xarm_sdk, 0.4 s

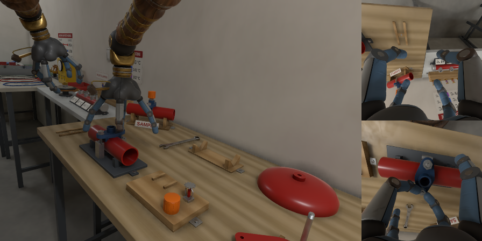R 568 45 977, 0 -1 -100, 59 81 0, 12, tips 0 -16 164, 115 0 177, 5 16 163, -116 0 177. L 500 405 1087, 39 15 -91, -70 69 -19, 110, tips 0 65 179, 64 0 179, 0 -65 179, -65 0 178. Base. Camera 199 -593 1238, 69 67 -29, 71 -69 9
right.set_servo_cartesian([568.2, 44.7, 976.6, -179.8, 0.3, 144.0])
right.set_gripper_position(53)
right.move_thumb(0.0, -15.9, 163.6)
right.move_index(115.1, 0.1, 177.2)
right.move_middle(5.2, 15.8, 163.3)
right.move_ring(-116.1, -0.1, 176.6)
left.set_servo_cartesian([499.5, 405.5, 1086.8, -168.1, 22.0, -129.9])
left.set_gripper_position(477)
left.move_thumb(0.0, 64.6, 178.8)
left.move_index(64.4, 0.2, 178.6)
left.move_middle(0.0, -64.6, 178.6)
left.move_ring(-64.6, 0.3, 178.5)
base.move(0.0, 0.0, 0.0)

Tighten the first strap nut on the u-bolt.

right.set_servo_cartesian([565.8, 45.3, 974.8, -179.8, 0.2, 159.7])
right.set_gripper_position(78)
right.move_thumb(0.0, -19.4, 163.3)
right.move_index(115.9, 0.1, 177.3)
right.move_middle(5.0, 19.0, 163.4)
right.move_ring(-115.7, -0.1, 176.8)
left.set_servo_cartesian([499.5, 405.6, 1086.6, -168.2, 22.0, -129.9])
left.set_gripper_position(479)
left.move_thumb(0.0, 64.4, 178.7)
left.move_index(64.5, 0.2, 178.6)
left.move_middle(0.0, -64.9, 178.6)
left.move_ring(-64.9, 0.3, 178.5)
base.move(-0.1, 0.0, 0.0)
